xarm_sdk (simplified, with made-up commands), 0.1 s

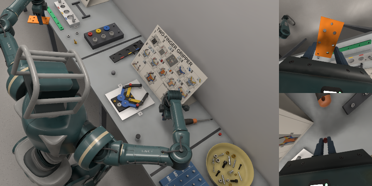R 465 -289 845, 0 0 -100, -71 -71 0, 14. L 414 644 920, -1 0 -100, 74 68 0, 58. Base. Camera -166 -463 1995, 47 27 -84, 65 -75 13
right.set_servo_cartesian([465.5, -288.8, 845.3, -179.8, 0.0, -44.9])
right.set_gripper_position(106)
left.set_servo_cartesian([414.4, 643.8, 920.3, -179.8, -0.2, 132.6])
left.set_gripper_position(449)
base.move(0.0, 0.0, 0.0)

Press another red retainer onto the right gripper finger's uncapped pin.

right.set_servo_cartesian([464.2, -266.4, 867.2, -179.8, 0.1, -45.2])
right.set_gripper_position(0)
left.set_servo_cartesian([414.0, 643.9, 920.8, -179.8, -0.3, 132.6])
left.set_gripper_position(373)
base.move(0.0, 0.1, 0.0)
